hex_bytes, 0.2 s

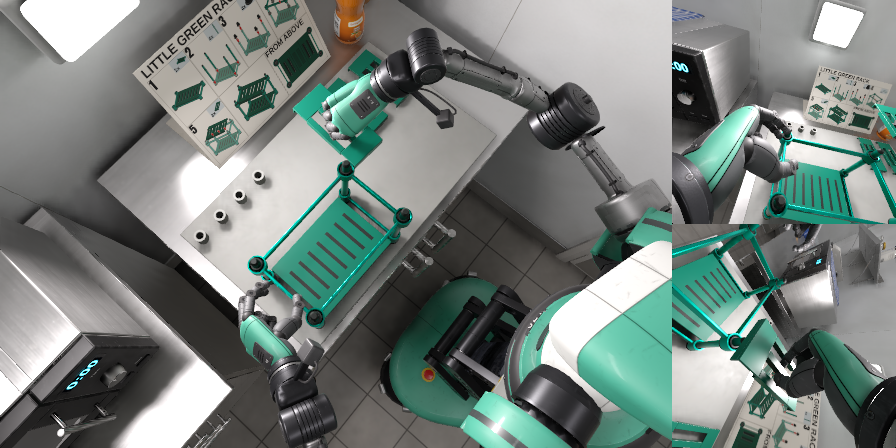R 3 778 400, -35 87 34, -69 1 -72, 1, tips 15 36 124, 16 59 124, 6 45 63, -10 43 57, -22 42 51. L -95 780 83, 21 67 71, 96 0 -28, 42, tips 15 -18 124, 24 -75 125, 7 -76 125, -10 -40 66, -21 -39 60. Base. Camera 1069, 0 97 26, 100 0 0

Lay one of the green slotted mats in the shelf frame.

9D294D71B7EE7FE7E2FEA8008008008008008008008008008008008008008008008008008008008008008F8800800800800800800800800800800800800800800800800800800
